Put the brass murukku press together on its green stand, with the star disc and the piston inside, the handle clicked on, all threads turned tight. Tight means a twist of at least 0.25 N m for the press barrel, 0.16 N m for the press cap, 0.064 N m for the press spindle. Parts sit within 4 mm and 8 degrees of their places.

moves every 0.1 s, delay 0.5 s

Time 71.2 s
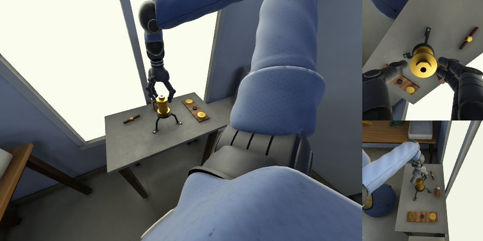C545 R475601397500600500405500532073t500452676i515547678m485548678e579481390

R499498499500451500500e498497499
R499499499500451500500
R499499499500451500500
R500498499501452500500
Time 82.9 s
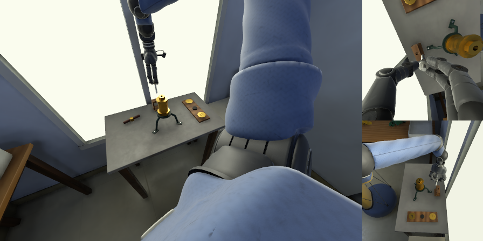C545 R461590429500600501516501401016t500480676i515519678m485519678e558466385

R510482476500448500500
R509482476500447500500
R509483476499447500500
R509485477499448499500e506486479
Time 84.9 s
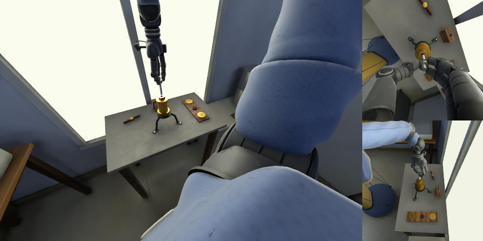C545 R475572398500600500510500599016t500480676i515519678m485519678e575448362

R500503498e506514513
R500503498e506514513
R500504499e505514514
R499503499e504513513
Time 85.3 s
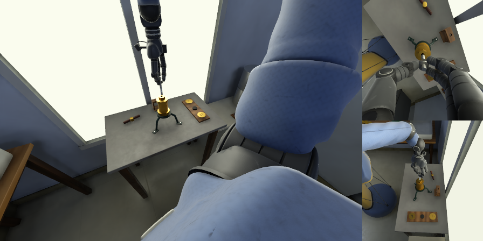C545 R475573398500600500510500599016t500480676i515519678m485519678e576450364

R500503499e504511511
R500503498e502507507
R500504497e501504504
R500504498e501504504
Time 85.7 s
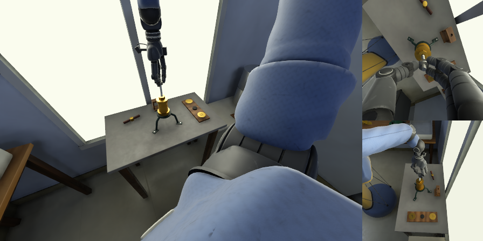C545 R475575397500600500510500599016t500480676i515519678m485519678e578455369

R500503499e501504504
R500503499e501504504
R500504498e501504504
R500503498e501504504
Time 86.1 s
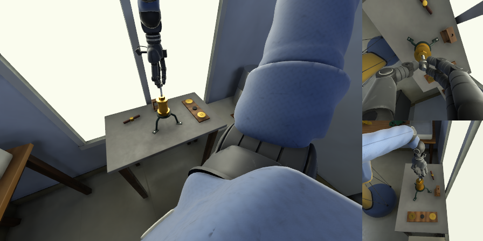C545 R475578397500600500510500599016t500480676i515519678m485519678e578459373

R500503498e501504504
R500503498e501504504
R500504498e501504504
R500504498e501504504
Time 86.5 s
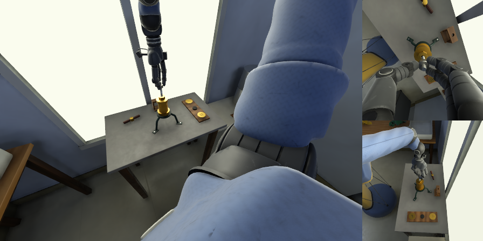C545 R475580398500600500510500599016t500480676i515519678m485519678e578459374

R500504498
R500503499
R500503499
R500503498
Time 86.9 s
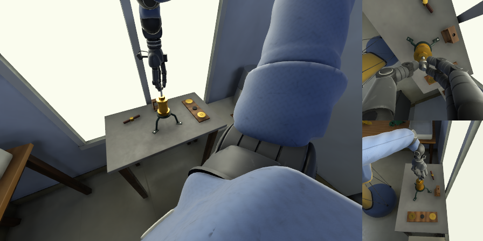C545 R475582397500600500510500599016t500480676i515519678m485519678e578460375

R500503499i500489496m500489497
R500498499
hold
hold
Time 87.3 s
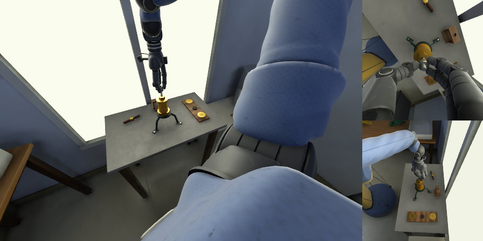C545 R475584397500600500510500599017t500479677i515518678m485518678e577461376

hold
hold
hold
R500499499500511501500
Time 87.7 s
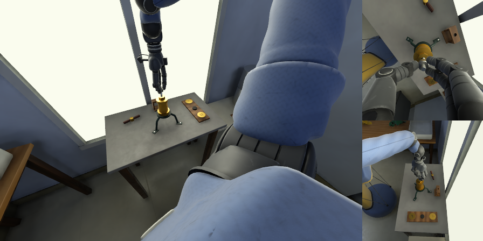C545 R474585397500600500510500599016t500479677i515518678m485518678e577461376

R500499499500524501500
R499499499500536500500
R499499499500544500500e502513511
R499499499500549500500e506520515
R499499499500550500500
R499499499500550500500
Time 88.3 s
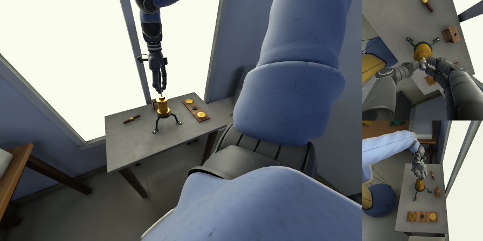C545 R475585397500600500516500599016t500479677i515518678m485518678e577462376

R499499499500550500500e503512509
R500499500500550500500
R500499500500549500500
R500499500501549500500
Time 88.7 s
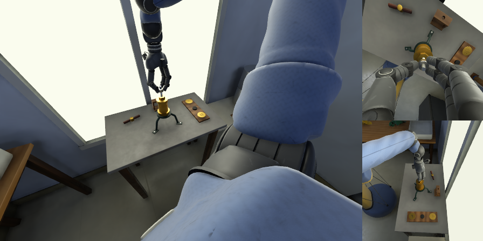C545 R474585397500600500569500572016t500479677i515518678m485518678e579466380

R500499500501550500500e504511507
R501499500500550500500
R501499500500550500500
R501499500500549500500
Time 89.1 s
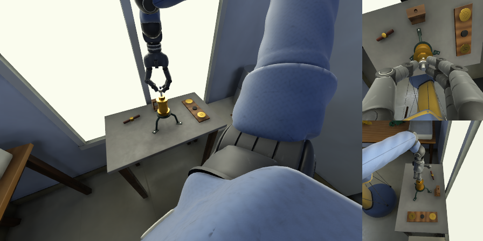C545 R474585398500600500600500508016t500479677i515518678m485518678e579470382

R501499500501550500500e504511507
R501499500501550500500
R502499500500550500500
R502499499500549500500
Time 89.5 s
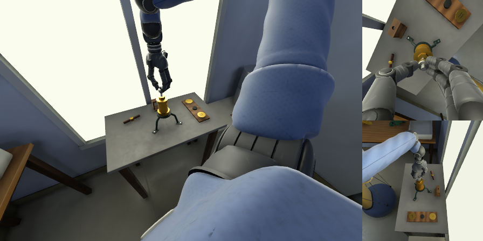C545 R474585398500600500580500440016t500479677i515518678m485518678e580473384

R502499499500550499500e502509505
R502499499500550499500
R502499498501549499500
R502499498501549499500
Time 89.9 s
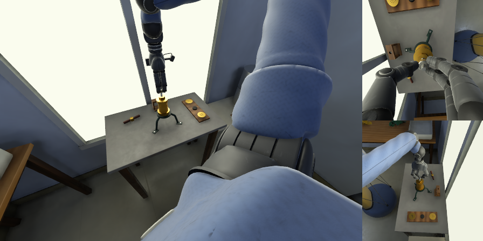C545 R475586398500600500520500402016t500480676i515518678m485518679e581476386

R501499498500549500500
R501499498500548500500
R501499498500548499500
R501499497500549499500
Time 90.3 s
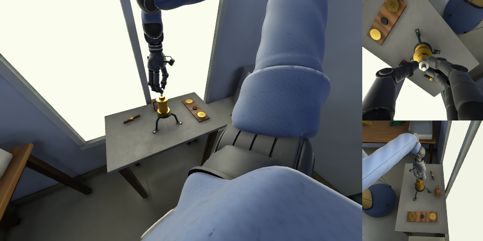C545 R475586398500600499451499413016t500480676i515519678m485518679e583478388

R501499497500549499500
R501499497500548499500e498492496
R500499497500548499500e495478487
R500499497501547499500e495480488
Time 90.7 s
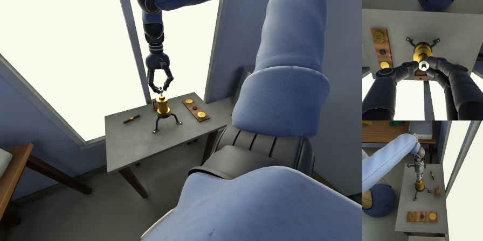C545 R475586398499600500406499466016t500480676i515519678m485518679e583480388

R500499498500541500500
R500499498500532500500
R501499498500520500500
R500499498500509500500
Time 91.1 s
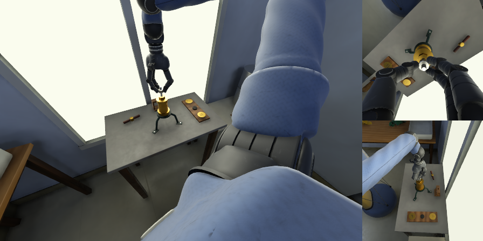C545 R475586397500600500406500535016t500480676i515519678m485518679e583479388

hold
hold
Rt500512496i500491497m500491497
R501498498t500504499i500497499m500497499
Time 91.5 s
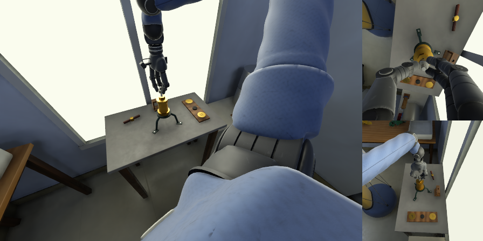C545 R475587397500600500442500581016t500480676i515519678m485518679e582474385

Rt500499500i500501500m500501500
R501496498500499500500t500498500i500502500m500502500
R500490499500494500500t500497500i500503500m500503500
R499481499500486500500t500496500i500503500m500504500
R495467499500473500500t500491499i500509499m500511499
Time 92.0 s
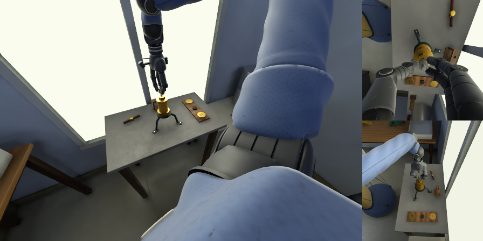C545 R475587397499600500448499586017t500479677i515519678m485519679e582474385

R488460499500461500500m500509499
R471475501500452499500t500495500
R455501504500447499500i500502500m500502500
R448523506500445500500
R451534506500444501500
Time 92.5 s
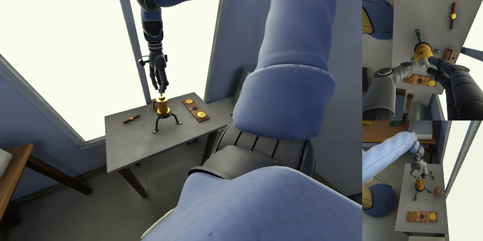C545 R475583397499600500440499580024t500476677i515523679m485522679e582473383

R456539505500444501500
R458541504500444501500
R458542503500445502500
R460543503500446502500
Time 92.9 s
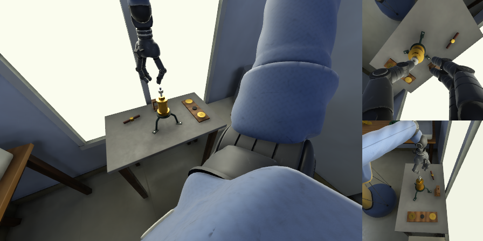C545 R464574398500600500404500528040t500468677i515530678m485531678e569462379

R464543503500447502500e456521516
R467543503500449502500e465533525
R470544503500451502500e470542529
R473545503501452502500e473545528
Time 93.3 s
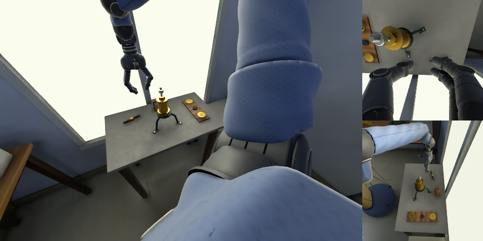C545 R445590400501600500414501449040t500468677i515531678m485531678e545460382

R475546502501452502500e475547527
R480545501500455501500e478545524
R485543500500461501500e482541520
R492536499501472501500e488533515
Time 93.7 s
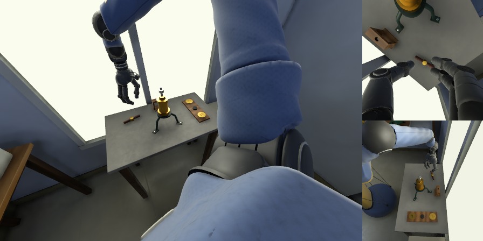C545 R429608402501600499474500403040t500468677i515531678m485531678e525468387

R497525499501484501500e494523511
R499512499500493501500
hold
R500499499
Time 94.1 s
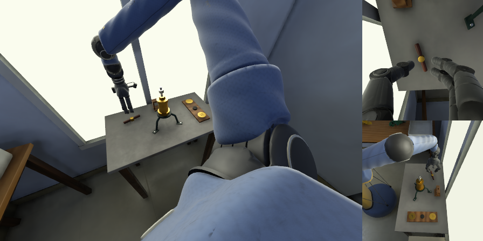C545 R418628403501600500541499409040t500468677i515531678m485531678e513485397

hold
Rt500502500i500499500m500498500
R500505498t500505500i500495500m500495500
R499514498501499500500t500505500m500495500
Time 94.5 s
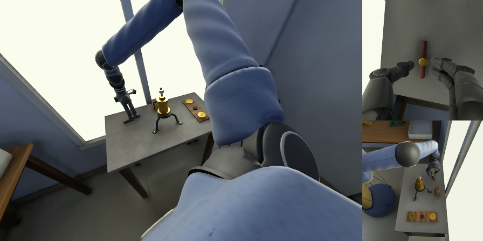C545 R416640403500600500565500424040t500468677i515531678m485531678e509494401

R499518499t500505500i500496500m500495500e494517506
R499516499t500505500i500496500m500495500
R500510499t500505500i500496500m500495500
Rt500505500i500496500m500495500
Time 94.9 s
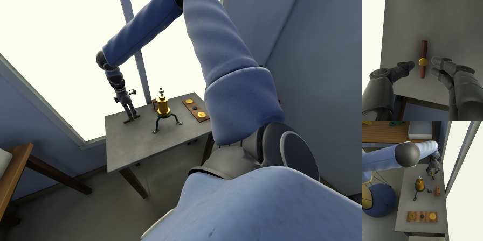C545 R416640403500600500565500424038t500470677i515530678m485530678e510494401

Rt500505500i500496500m500495500
Rt500505500i500496500m500495500
Rt500500499i500496500m500499500
Rt500502499i500499500m500498499
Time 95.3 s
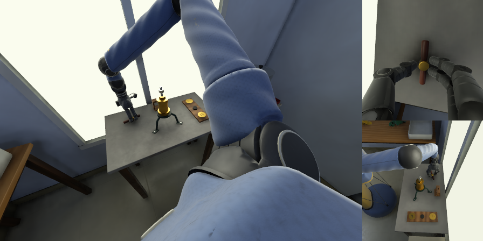C545 R416647403500600500566500425025t500476677i515524678m485524678e508499402

Rt500507497i500497498m500495498
Rt500512496i500494498m500492497
Rt500513495i500492497m500491497
hold
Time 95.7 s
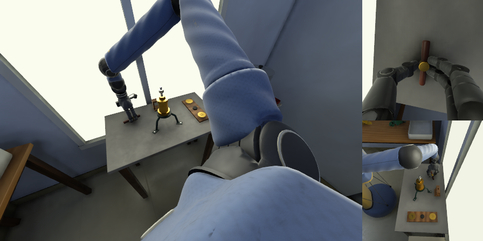C545 R415647403500600501566500425018t500480677i515521678m485520679e507499403

Rt500511496
R500493499
R500484499
R501471499
